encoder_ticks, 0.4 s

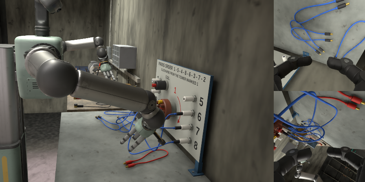R joints 104 83 -122 104 -37 45 -90, 475 -299 207, 13 83 -55, -78 -26 -57, 24, tips 0 -22 129, 23 98 133, 0 20 131, -23 103 129. L joints 90 90 -79 112 -81 18 26, 442 426 254, 20 -34 -92, 1 94 -35, 24, tips 0 22 129, 23 -102 129, 0 -20 130, -23 -101 131. Torso joints 819. Base. Camera 175 -1183 602, 28 93 -23, 96 -27 6
3233,2992,663,3232,1626,2560,1025,24,0,-22,129,23,98,133,0,20,131,-23,103,129,3070,3074,1152,3318,1124,2254,2348,24,0,22,129,23,-102,129,0,-20,130,-23,-101,131,819,0,0,2048

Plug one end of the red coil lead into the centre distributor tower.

3268,3006,709,3381,1437,2367,1360,24,0,-22,129,23,103,129,0,21,131,-23,103,129,3070,3073,1152,3317,1124,2253,2348,24,0,22,129,23,-102,129,0,-20,130,-23,-103,128,819,0,0,2048
